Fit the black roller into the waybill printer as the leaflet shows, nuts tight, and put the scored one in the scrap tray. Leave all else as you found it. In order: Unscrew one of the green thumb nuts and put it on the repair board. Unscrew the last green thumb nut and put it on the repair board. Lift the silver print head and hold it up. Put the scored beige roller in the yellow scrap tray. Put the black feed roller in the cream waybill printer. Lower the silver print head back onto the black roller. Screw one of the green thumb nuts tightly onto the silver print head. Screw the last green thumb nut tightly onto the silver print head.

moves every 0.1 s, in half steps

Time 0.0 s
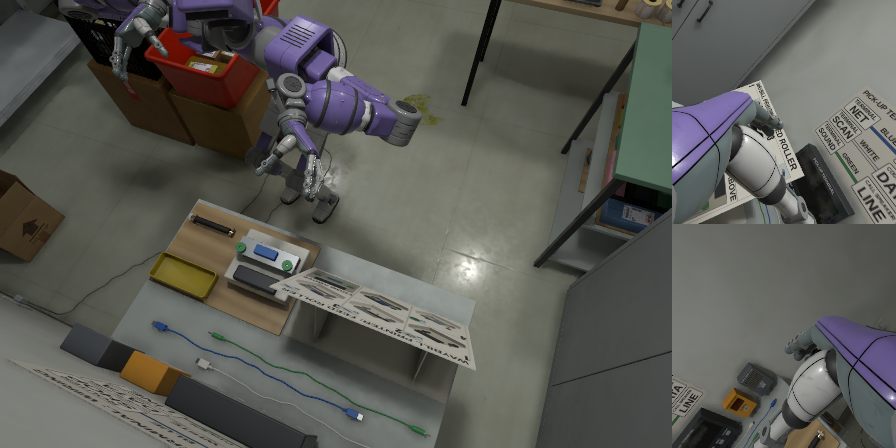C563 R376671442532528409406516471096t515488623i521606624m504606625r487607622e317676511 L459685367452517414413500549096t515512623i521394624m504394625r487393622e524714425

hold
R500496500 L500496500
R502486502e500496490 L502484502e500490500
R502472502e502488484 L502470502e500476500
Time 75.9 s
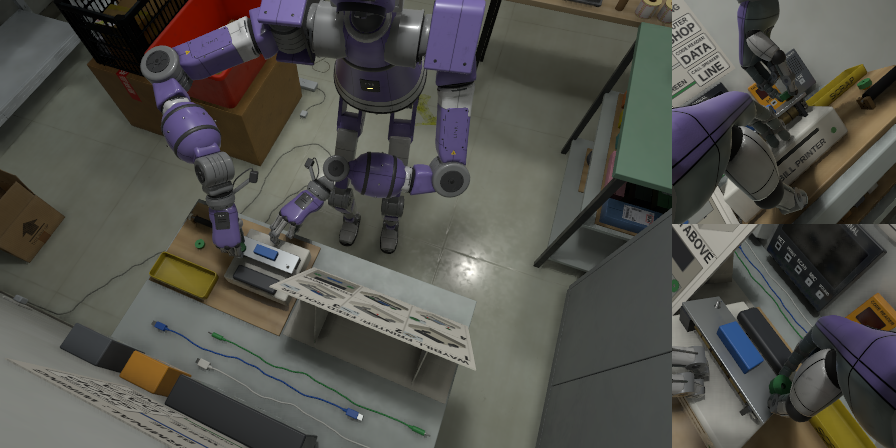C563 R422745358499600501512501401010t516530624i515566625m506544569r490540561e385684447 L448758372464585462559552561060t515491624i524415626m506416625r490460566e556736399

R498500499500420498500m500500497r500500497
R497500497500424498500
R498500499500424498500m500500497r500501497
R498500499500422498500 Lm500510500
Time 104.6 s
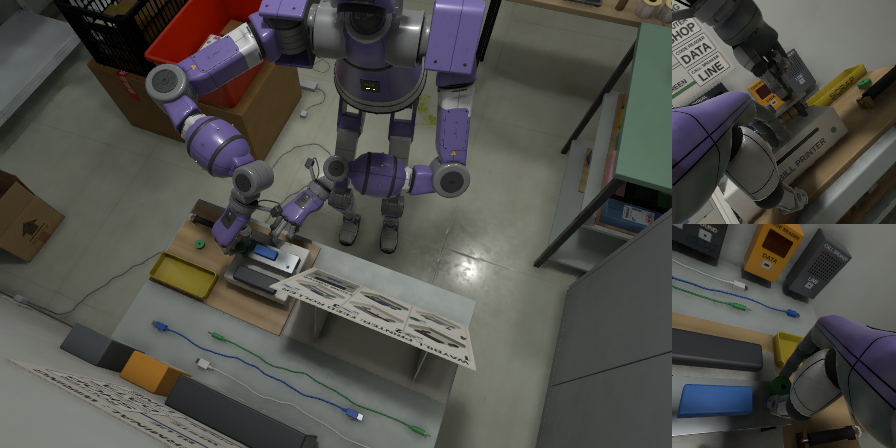C563 R422744358499600501429501430011t515529625i515566625m507543572r490540564e392681428 L448758372464585463559552562060t515491624i524415626m506415625r490460566e556736399

R498500500500390498500m500500497r500500497e459484588 Lm500510500
R498500500500394498500t500512497i501489497m500500497r500500497
R498500500500402498500i501489497m500500497e480478554
R498502500500408498500m500500497r500500497
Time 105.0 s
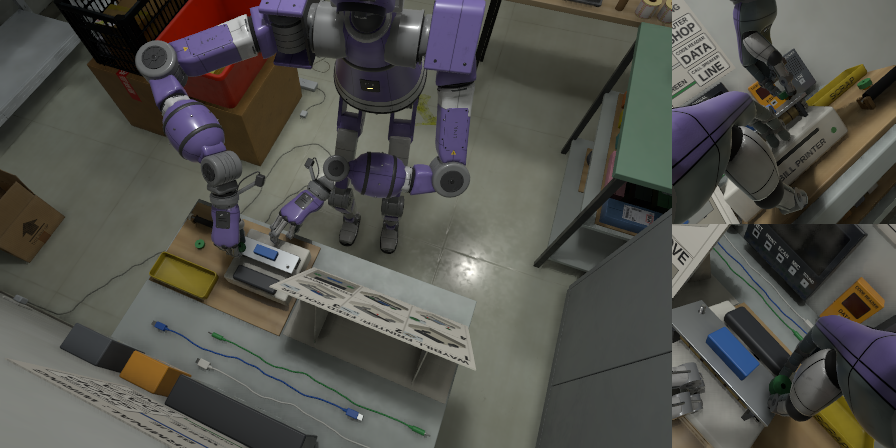C563 R422744358499600501497501400010t516530624i515566625m507543569r490540561e386677443 L448758372464585462559552562060t515491624i524415626m506415625r490460566e556736399

R498500500500418498500
R498500499500426498500m500500497r500501497
R498500499500428498500
R498502499500430498500i502488497m500500497r500501498e505500485
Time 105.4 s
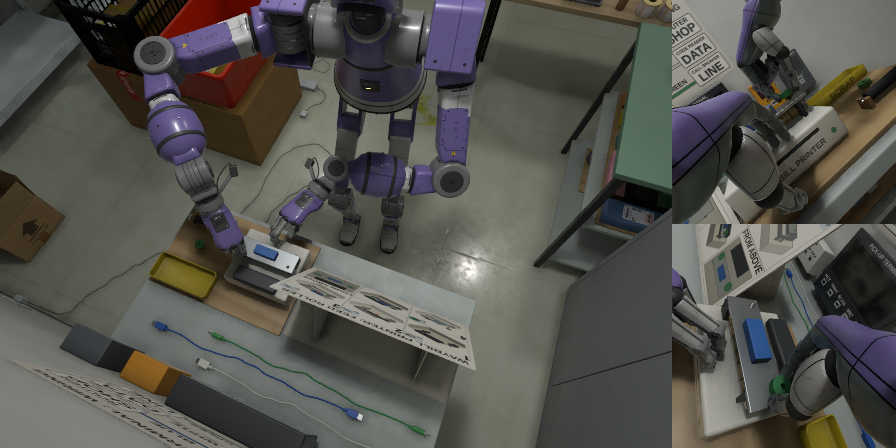C563 R422744358499600500550501413010t516530624i515566625m507543566r490541558e385676445 L448758372464585462559552562060t515491624i524415626m507415625r490460566e556736399

R497502497500428498500
R499500496500424500500m500501498r500501499e514510462
R500500498500418498500
R500502498501402498500
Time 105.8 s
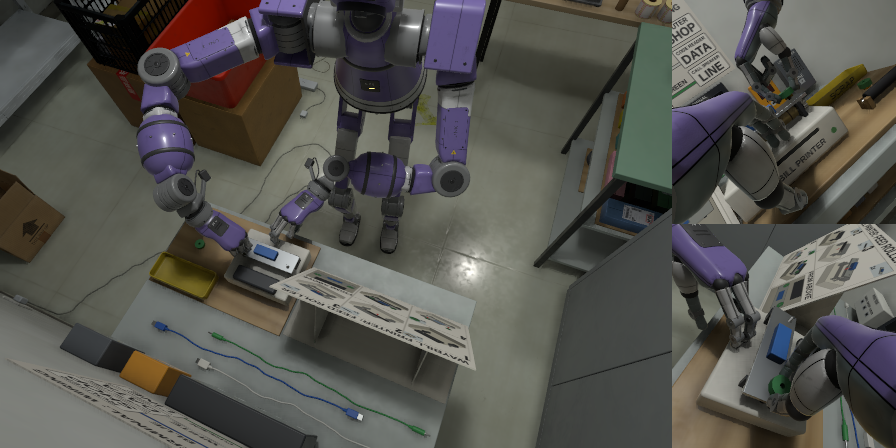C563 R422744358499600499590500457010t516530624i515566625m507544563r490542557e388678438 L448758372464585462559552562060t515491624i524415626m507416625r490460566e556736399

R500502498502392500500e544518409
R500502498502390500500
R501500498502388500500
R501502498502390500500e578502405 Lm499510499
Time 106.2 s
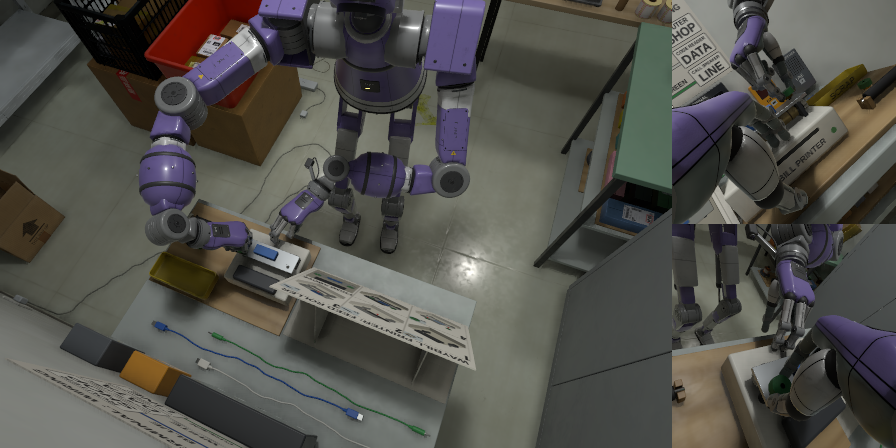C563 R422744358500600499593500536010t516530624i515566625m507544563r490542556e399681419 L448758372464585462559552562060t515491624i524415626m507416625r490460566e556736399

R502502500502414501500
R502500500502456501500
Rt498511497m500501499r500501499
hold
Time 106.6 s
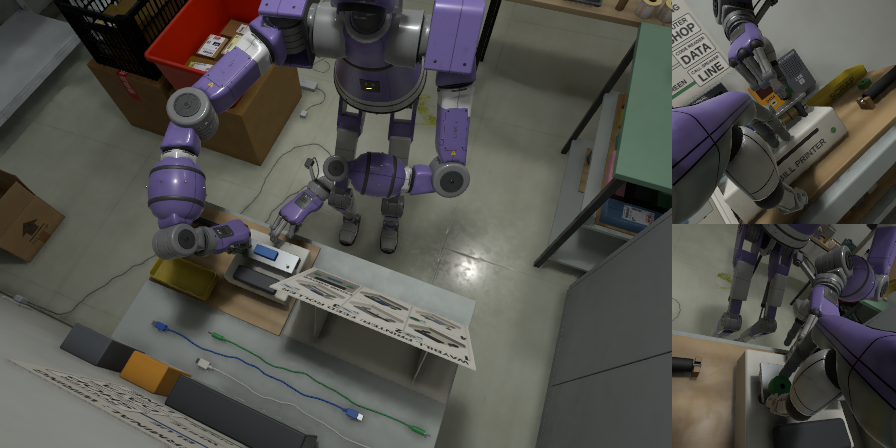C563 R422744358501600499579500561011t516529625i515566625m507545563r490543556e408681410 L448758372464585462559552561060t515491624i524415626m506416625r490460566e556736399

hold
hold
R501502498500508500500t499509498i501492498
R500502498500524500500t500503499i501497499
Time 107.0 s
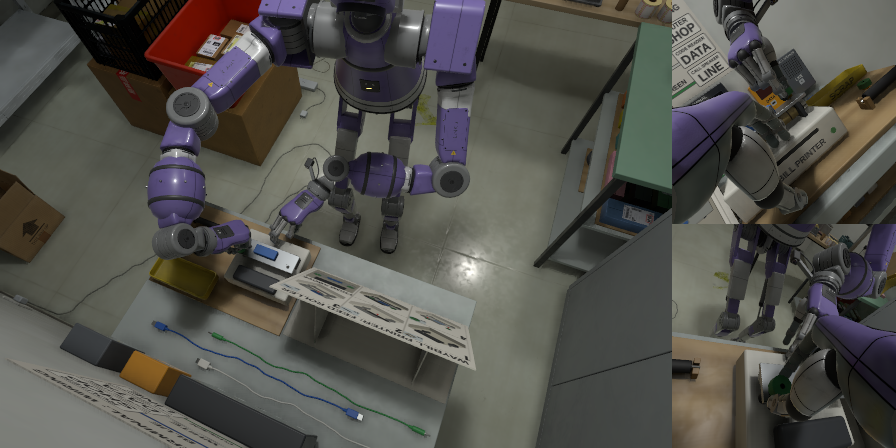C563 R422744358500600500582500557011t515529625i515565625m507545562r490543556e407681410 L448758372464585463559552561060t515491624i524415626m506416625r490460566e556736399

R500502500500554500500t500499500i500501500 Lm500509500
R500502500500582500500i500501500
R500500500500596500500t501499500i500502500e437492581
R498500499500600498500t501498500i500503500
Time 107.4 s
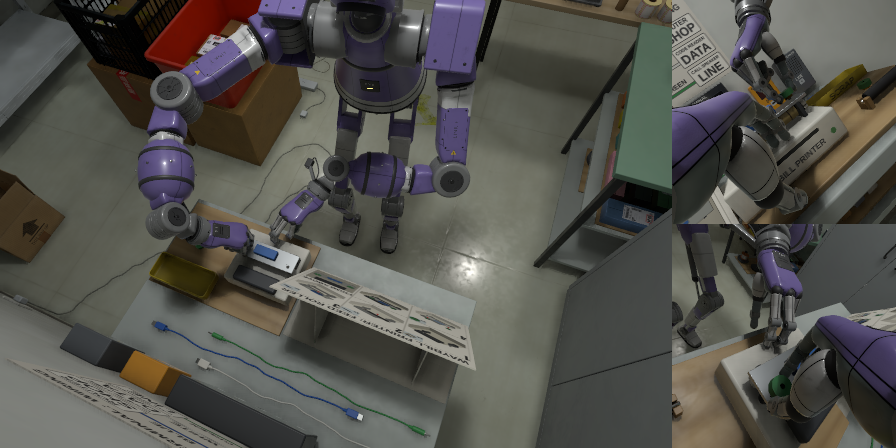C563 R422744358499600500600501501015t515527625i515567625m507545562r490543556e397681422 L448758372464585463559552561060t515491624i524415626m506416625r490460566e556736399

R498500499500602498500t501497500i500504500 Lm500509499
R498500500498600499500i500501500e456480584
R500500500498592499500t500497500i500501500m500499505r500498504
R500500500498588499500t500499500m500499506r500499505
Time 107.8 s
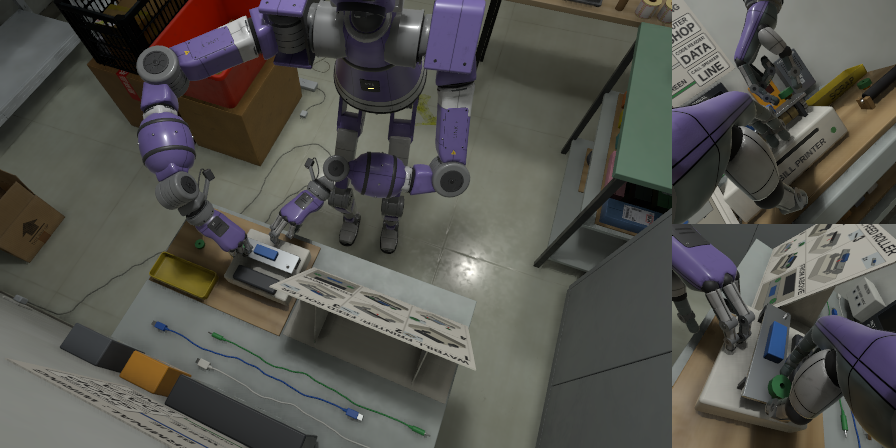C563 R422744358499600500576501434019t515524625i515570625m507544565r490542557e387677439 L448758372464585463559552562060t515491624i524415626m506415625r490460566e556736399

R500500500500580500500r500499506
R500500500500570500500m499500506r500499506
R500500500500568498500m499500505
R500500500500568498500m499499505r500499504 Lm500509500
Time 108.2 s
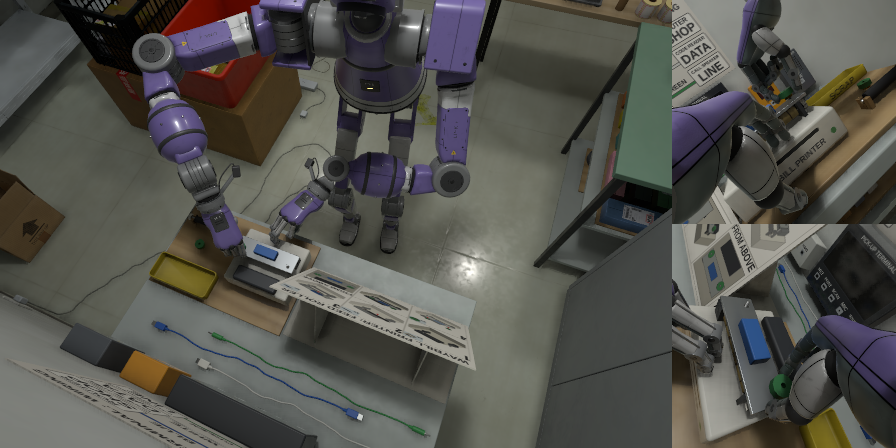C563 R422744358500600501532501405019t515523625i516570625m506544572r490541564e385674445 L448758372464585463559552562060t515491624i524415626m506415625r490460566e556736399

R500500498500572500500m500500502
R500502498498576500500m500500502
R499500496498584500500
R499500496500594500500e519512448 Lm500510500
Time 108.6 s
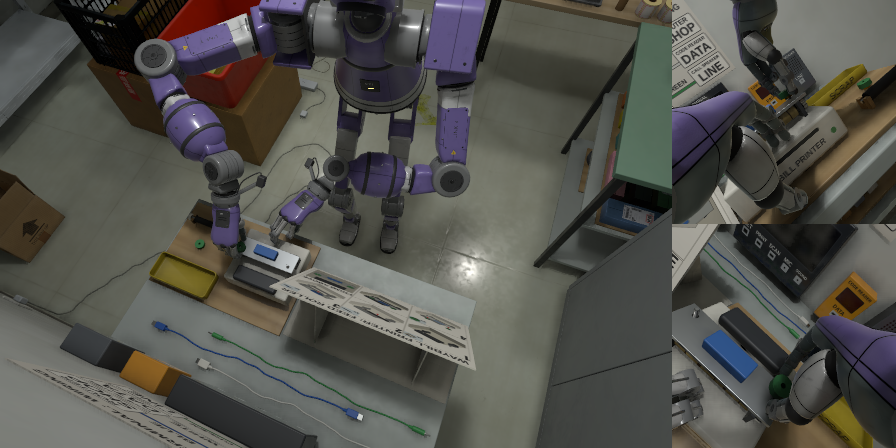C563 R422744358500600500473501404019t515523625i516571625m506544574r490541566e386676443 L448758372464585462559552562060t515491624i524415626m506415625r490460566e556736399

R499500496500598502500
R500500498500600502500e535510422
R498502500502602501500
R498502499502594501500e542510426
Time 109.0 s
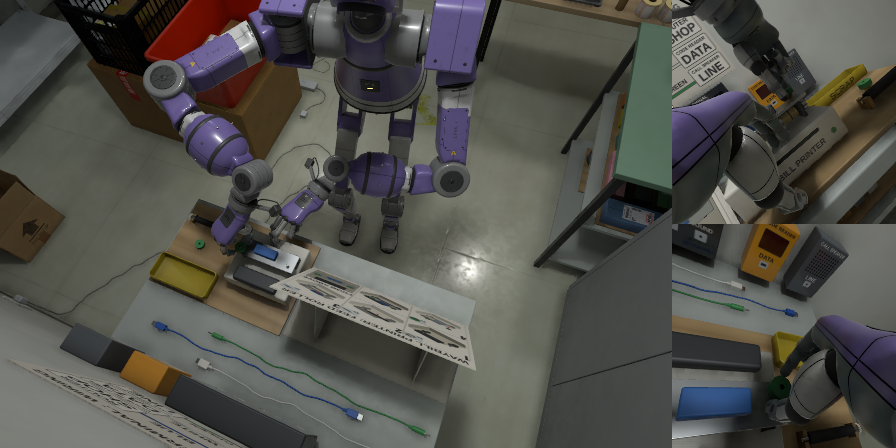C563 R422744358501600500415500447019t515523625i516571625m506544574r490541566e392678428 L448758372464585462559552562060t515491624i524415626m506415625r490460566e556736399

R500502500502562501500
R500502500502526501500
hold
hold
R500502498500498500500t500503499
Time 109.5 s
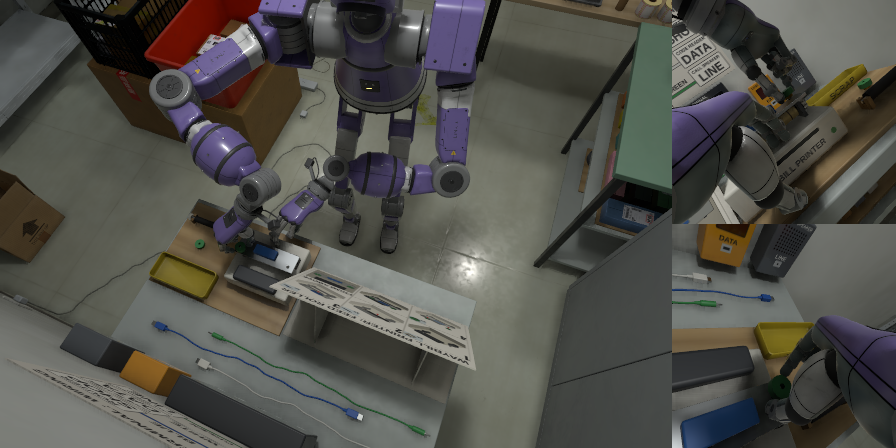C563 R422744358500600500407500464019t515523625i516571625m506544574r490541566e397679422 L448758372464585462559552562060t515491624i524415626m506415625r490460566e556736399

Rt500506499i500496500
R500500500500496500500
R500500500500492500500
R498500499500484500500t499498500i499496500
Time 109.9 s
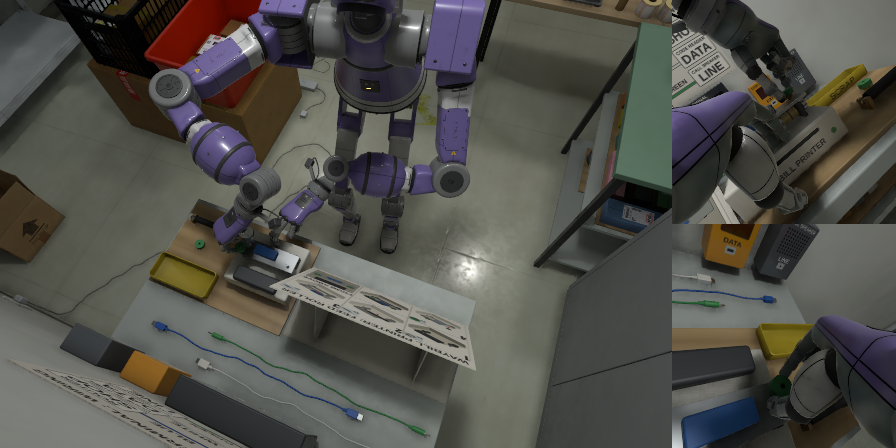C563 R422744358500600500408500461013t516528624i516568625m506544574r490541566e396679422 L448758372464585462559552562060t515491624i524415626m507415625r490460566e556736399

R498500499500472500500
R498502500500440500500i500496500
R500502500502408500500t500502500e459482571
R500500500500392500500t501507499i501494498m500500498r500500498
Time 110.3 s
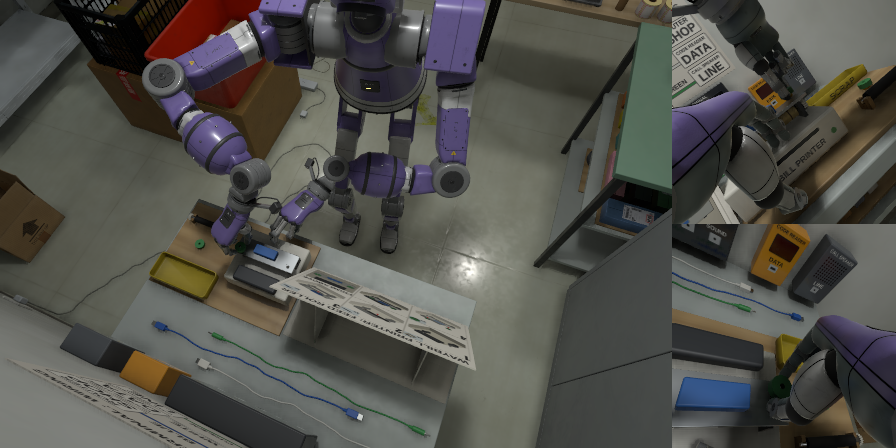C563 R422744358499600501433500426014t515526624i515566626m506544574r490541566e391677431 L448758372464585462559552562060t515491624i524415626m507416625r490460566e556736399

R502500500500390498500t501511498i502489497m500500497r500500497
R500500500500400498500t501510498m500500497e477484561
R500500500500412498500t500510498i502488497m500500497r500500497
R500500500500418498500m500500497r500500497
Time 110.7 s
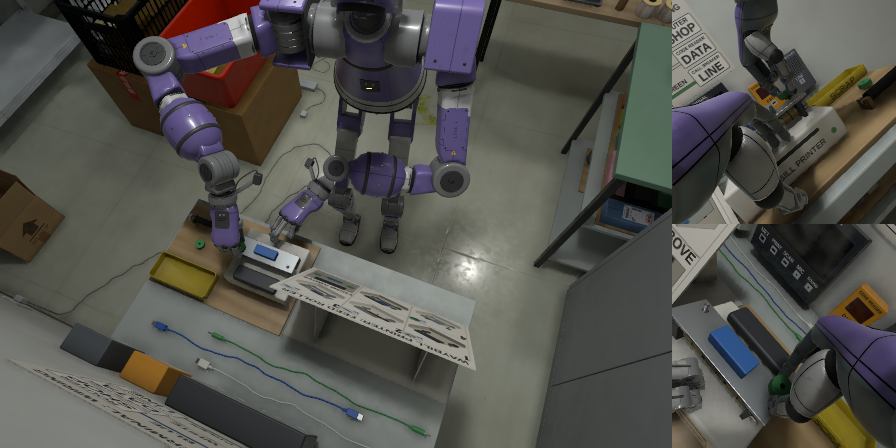C563 R422744358499600501501501400011t516529624i516565625m506544571r490541563e385674444 L448758372464585462559552562060t515491624i524415626m506416625r490460566e556736399

R500500500500428498500m500500497e499486504
R500500498500432498500m500500497r500500497
R498500499500436500500m500500497
R500502498500432500500e505526485
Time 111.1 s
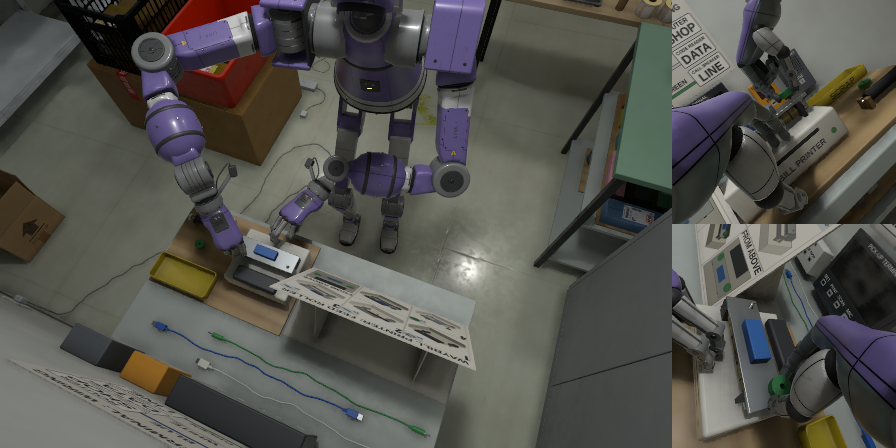C563 R422744358499600500550501413011t515529624i516565625m506544567r490541559e385672444 L448758372464585462559552562060t515491624i524415626m507416625r490460566e556736399

R500502498500426500500m500500497r500501497e509544477
R500500500500420498500
R500502500500408498500
R500502500500394500500i501489497m500501498r500501499 Lm499509499
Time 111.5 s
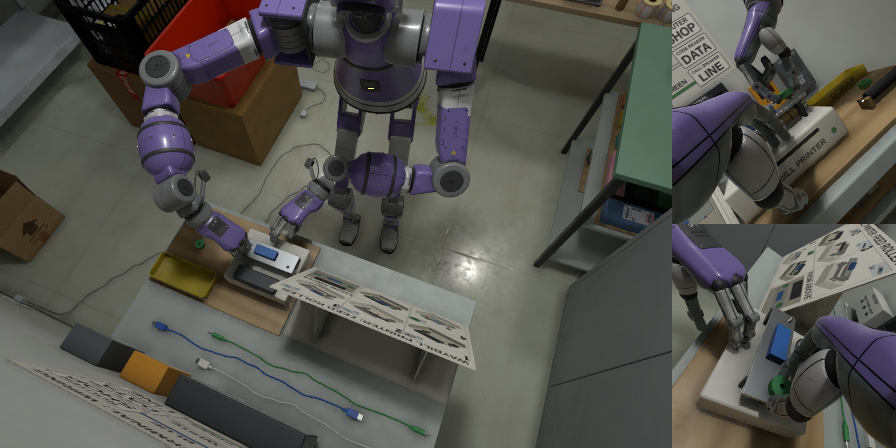C563 R422744358500600500590500456011t516529624i516565625m506544564r490542556e389680436 L448758372464585462559552562060t515491624i524415626m507416625r490460566e556736399

R500502498500388500500
R500502498500388500500
R500502500500390502500e570496405
R500502498500396502500
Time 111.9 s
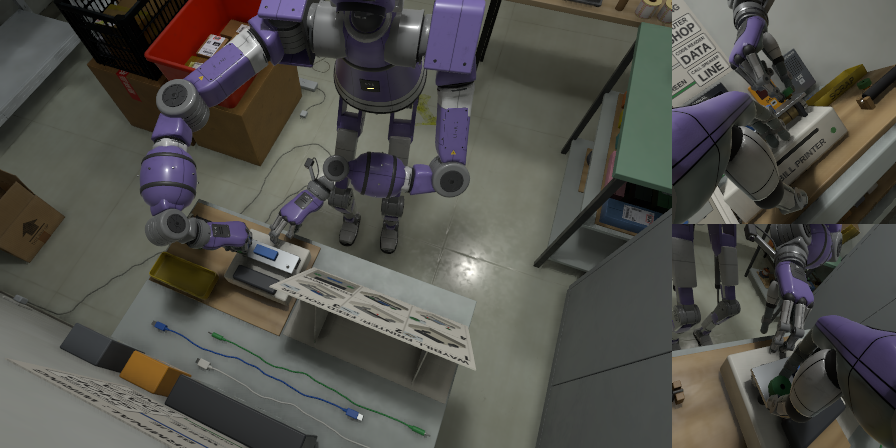C563 R422744358501600499593499537012t516528624i515564625m506545563r490542556e402683416 L448758372464585462559552561060t515491624i524415626m506416625r490460566e556736399

R500500498501436504500
R500500498501474504500
Rt498511497r500501500
hold
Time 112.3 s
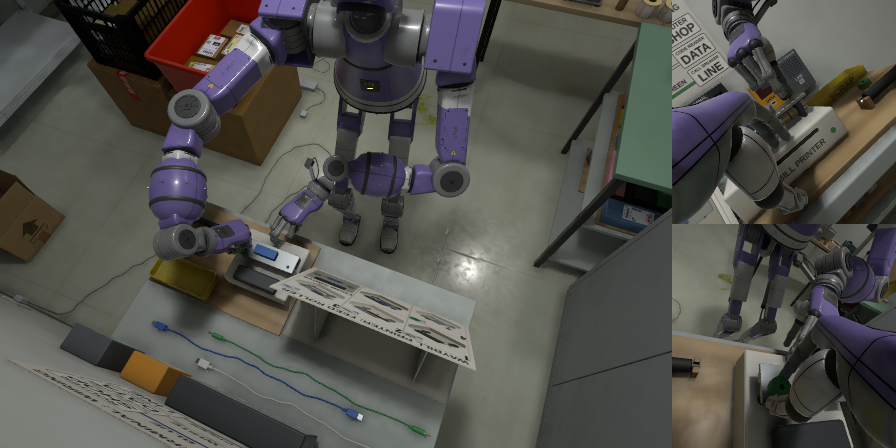C563 R422744358501600499579500562012t516528624i515564625m506545563r490543556e408683410 L448758372464585462559552561060t515491624i524415626m506416625r490460566e556736399

R498502499500502502500t498508498i501493498 Lm500509500
R498502499500510500500t500503499i500497499r500499500
R500502498500524500500t501499500i500501500r500499500
R500502498500554500500t501498500e462494540
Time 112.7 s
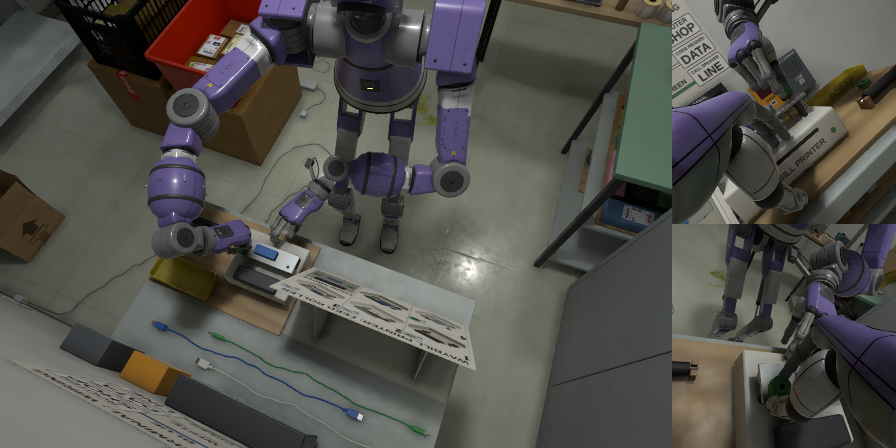C563 R422744358500600500584500555013t515527624i515565625m506545563r490543556e406683411 L448758372464585463559552561060t515491624i524415626m506415625r490460566e556736399

R498502499500582500500t501498500i500502500
R496500501500598500500t501498500i500502500 Lm500509500
R498500500500602500500t500497500i500503500e438492593
R498500500500602498500t500497500
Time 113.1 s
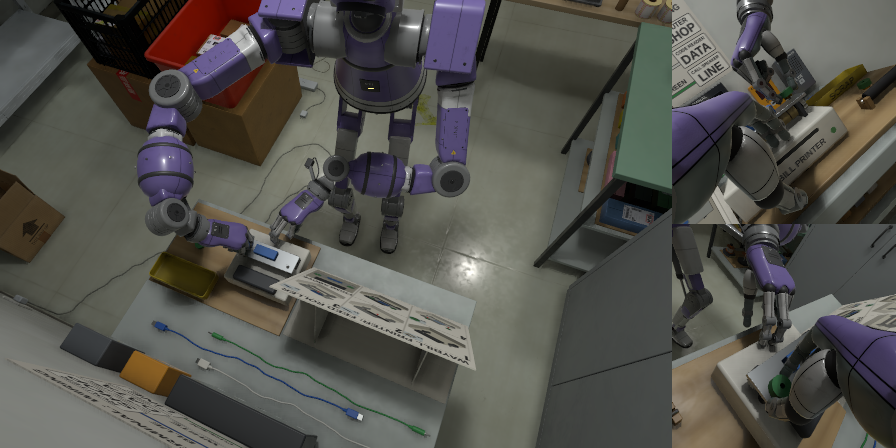C563 R422744358499600500600501491017t516525624i515568625m506545563r490542556e394681427 L448758372464585463559552561060t515491624i524415626m506415625r490460566e556736399

R500500500498598499500t500498500m500500501r500500501
R500500500498590499500t499499500i500501500m500499505r500499505e469478569 Lm500510499
R500500500498584499500t499500500m500498507r500498506
R498500500500580500500m500498508r500498507
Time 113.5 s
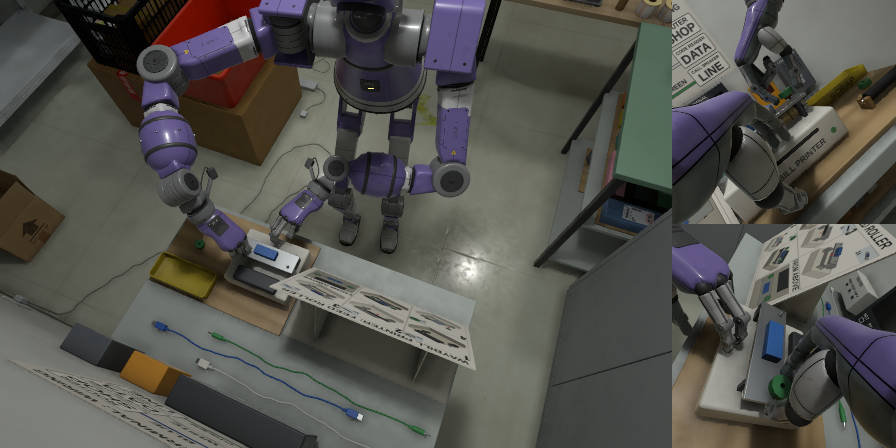C563 R422744358499600500571501430019t516523624i515570625m506544567r490541560e386677442 L448758372464585462559552562060t515491624i524415626m506416625r490460566e556736399

R500500500500572500500m500499504r500499505
R501500498498570499500m500500502r500500504
R502500500500570498500m500500502
R500500500500574500500
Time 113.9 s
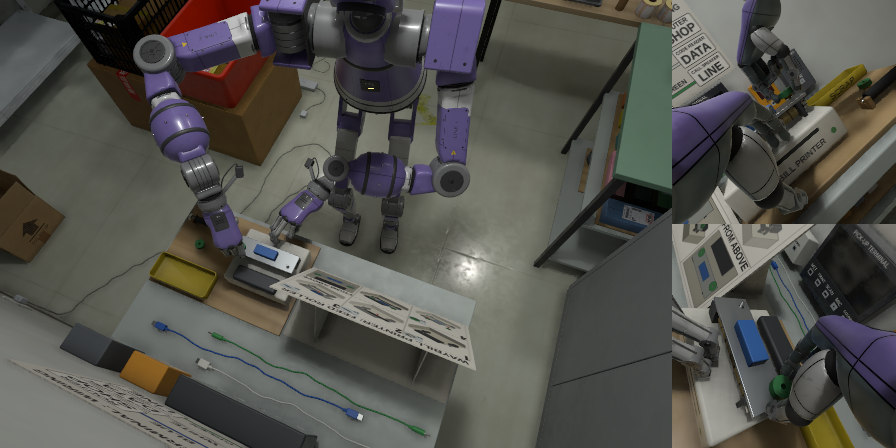C563 R422744358500600501526501404019t515523624i515570625m506542571r490540565e385675446 L448758372464585462559552562060t515491624i524415626m506416625r490460566e556736399

R498500499500576500500 Lm500509500
R499500496498584500500m500501501
R499502496498594500500m500501501
R499502496500600500500m500501501
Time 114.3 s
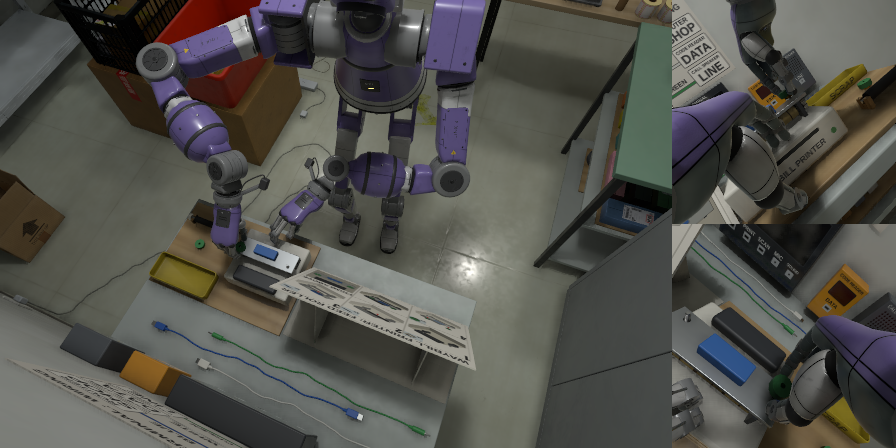C563 R422744358500600500465500406019t515523624i515570625m506543573r490540566e387678440 L448758372464585462559552562060t515491624i524415626m506415625r490460566e556736399

R500502498500600500500m500501501e535512422
R500502498502602501500
R498500499502598501500
R500500500502564501500e531506449
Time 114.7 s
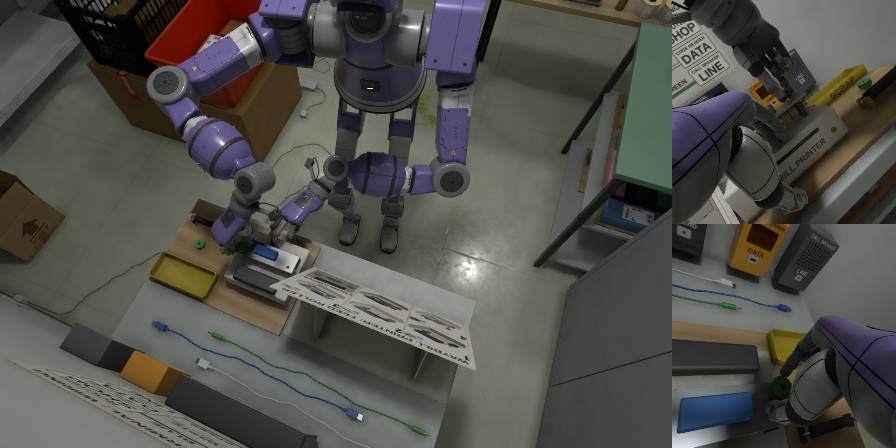C563 R422744357501600499411500454019t515523624i515570625m507544574r490540566e395681425 L448758372464585462559552562060t515491624i524415626m507415625r490460566e556736399

hold
R500502500502504501500
hold
R500502500t500502500i500497500
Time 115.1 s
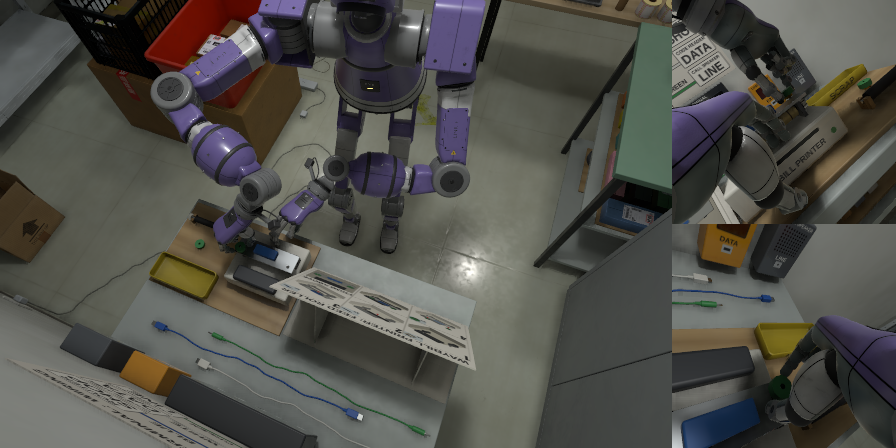C563 R422744358500600500407500464019t515523624i515570625m507544574r490540566e397681422 L448758372464585462559552562060t515491624i524415626m506415625r490460566e556736399

Rt500505500i500495500 Lm500510500
R498500499500498500500i500495500
R498502499500496500500t499504500i500494500
R500502500500494500500t499500500i500498500
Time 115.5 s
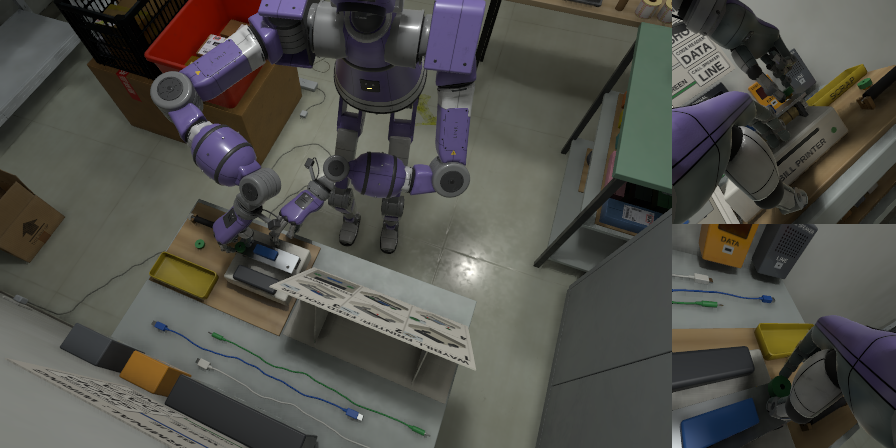C563 R422744358500600500407500463014t515527625i515566626m507544574r490540566e396681422 L448758372464585462559552562060t515491624i524415626m507416625r490460566e556736399

R500502500500486500500t500504499i501495499
R500502500500472500500t501509498i502491497m500500497r500500497
R500500498500444500500t501511497i502488496
R500500498501414498500m500500497r500500497
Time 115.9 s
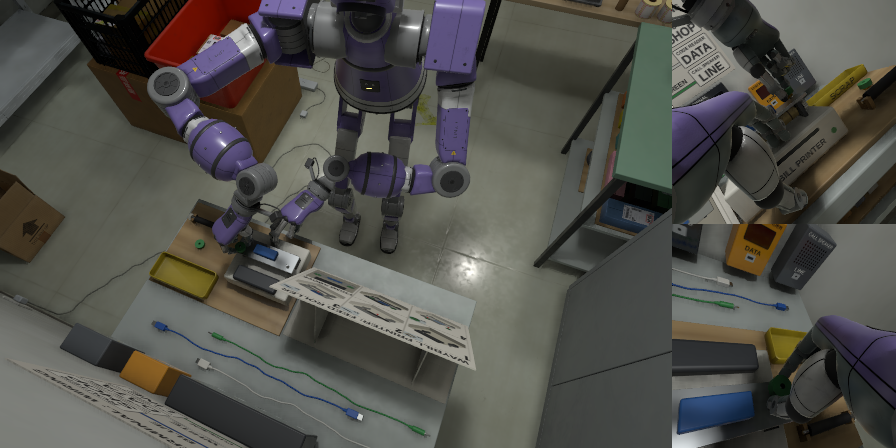C563 R422744358499600500418500442011t516528624i516565625m507544572r490541564e393680427 L448758372464585462559552562060t515491624i524415626m507416625r490460566e556736399

R500500500500396498500t500511497i501488497m500500497r500500497e460482582 Lm499509499
R500500500500392498500m500500497
R500500500500400498500m500500497r500500497
R500502500500408498500m500500497r500500497e485482543
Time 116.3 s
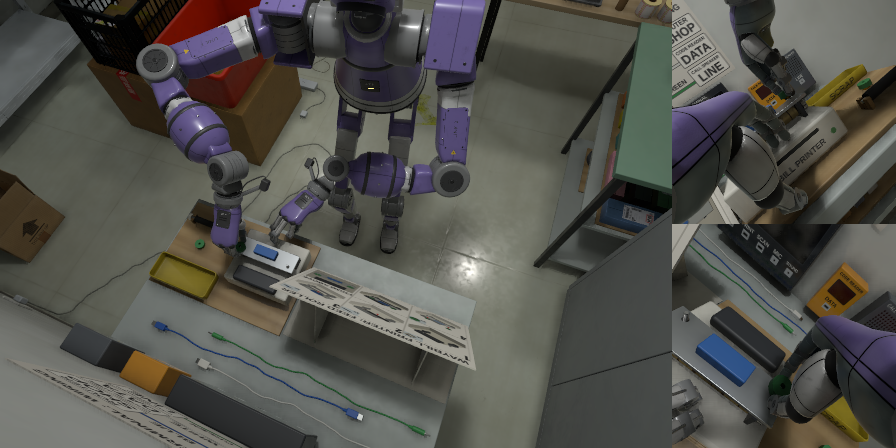C563 R422744358499600501481501402011t516529624i515565625m507544569r490541561e386677443 L448758372464585463559552561060t515491624i524415626m506416625r490460566e556736399

R500502500500416498500
R498500500500424498500m500500497r500501497
R498500500500430498500
R498502499500434500500m500500497
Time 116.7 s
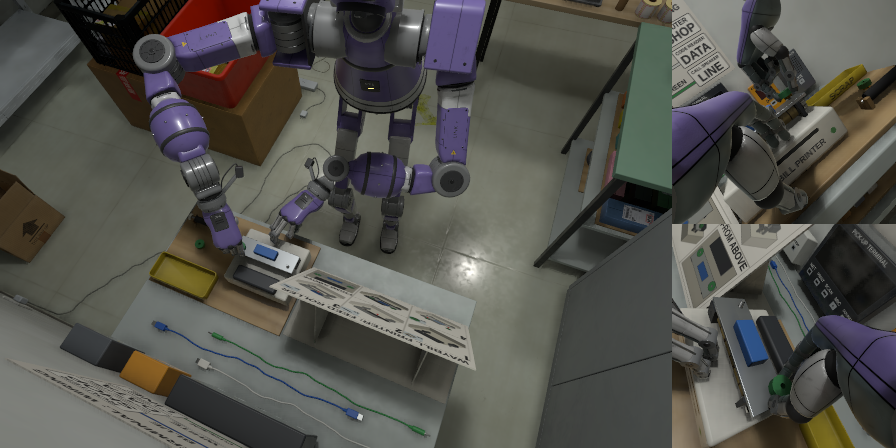C563 R422744358500600500538500407011t515529624i515565626m507544565r490541557e385675445 L448758372464585463559552561060t515491624i524415626m506416625r490460566e556736399

R498502499500430500500m500501498r500501499 Lm500509500
R500500498500430500500e509528475
R500502500500422500500
R500502500500408500500
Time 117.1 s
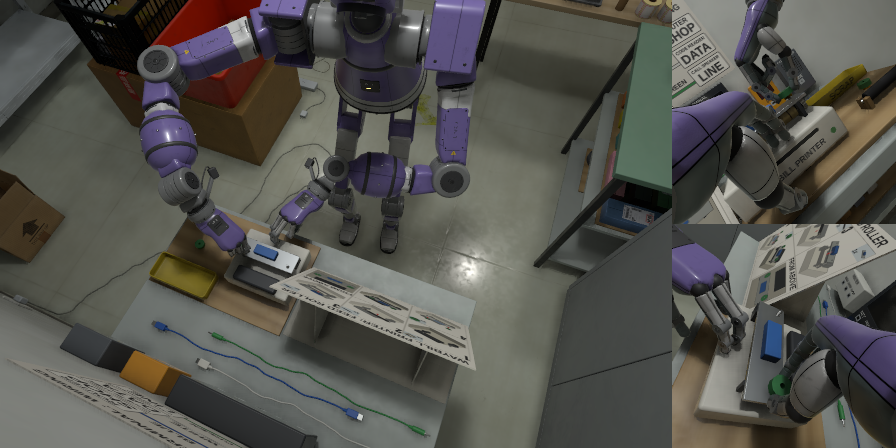C563 R422744358499600500580500440011t516529624i515565625m507545563r490542556e387679440 L448758372464585462559552561060t515491624i524415626m506415625r490460566e556736399

R500502498500398500500
R500502498500394500500
R500502500500394502500e557504404
R500502500500392502500
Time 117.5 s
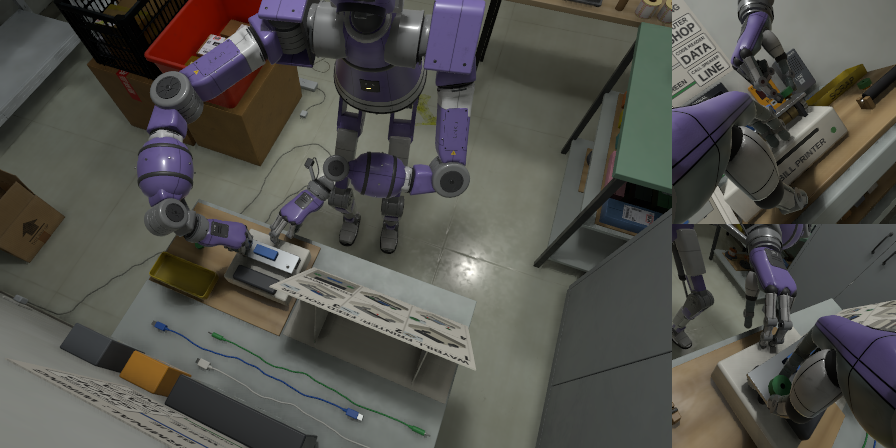C563 R422744358501600499599500513011t516529624i515565625m507545563r490542556e397683422 L448758372464585462559552562060t515491624i524415626m506415625r490460566e556736399

R500500498502408501500e567492418
R500498498502434501500
R498496499501462504500
R498496500501484504500
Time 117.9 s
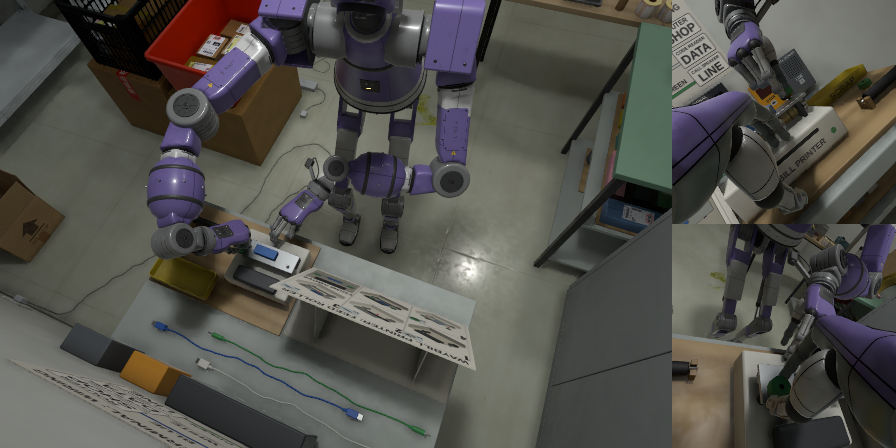C563 R422744358502600500580499560012t516528624i515564625m507545563r490542556e407682410 L448758372464585462559552561060t515491624i524415626m506416625r490460566e556736399

hold
hold
R500500498500502502500t499509498i501491497r500501500
R500502498500506500500t500503499i501496499
